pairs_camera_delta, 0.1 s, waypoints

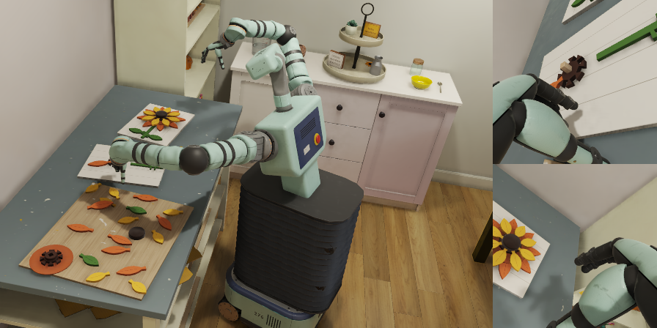R -142 -425 2171, -10 83 56, -86 -35 36, 81, tips 13 -10 103, 18 89 104, 3 90 105. L -465 40 1885, -11 82 57, 44 55 -71, 42, tips 13 -1 106, 15 -78 107, 5 -34 68. Base. Camera 1173, 10 -82 -56

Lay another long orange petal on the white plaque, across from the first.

R: position x=+0 y=+0 z=+0 rotation rx=-0.1 ry=-0.1 rz=+0.2 thumb thumb_x=+0 thumb_y=+0 thumb_z=+0 | L: position x=+0 y=+0 z=+0 rotation rx=-0.1 ry=-0.7 rz=-0.2 grip=+16 thumb thumb_x=+0 thumb_y=+11 thumb_z=-3 index index_x=-1 index_y=-11 index_z=-3 middle middle_x=+0 middle_y=-2 middle_z=-4 | base forward=+1 left=-1 turn_left=+0.0
